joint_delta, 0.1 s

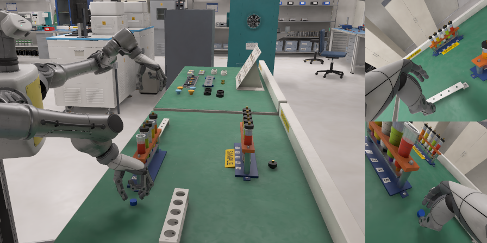R joints 39 108 -49 134 -114 43 -127, 433 -365 35, 0 0 -100, 100 9 0, 32, tips 15 27 134, 25 74 135, 7 75 136, -11 44 72. L joints 67 67 -37 135 73 -92 62, 559 193 223, 0 0 -100, -96 27 0, 69, tips 12 -8 134, 26 -93 136, 7 -94 136, -11 -44 71. Torso joints 574. Base. Camera 397 -1249 567, 19 92 -33, 98 -21 0

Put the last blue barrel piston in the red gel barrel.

R490485495500470500516491t501505500i500496500m500494500r500500500 L500500500500500500500499t500500500i500500500m500501500r500500500 B500500500
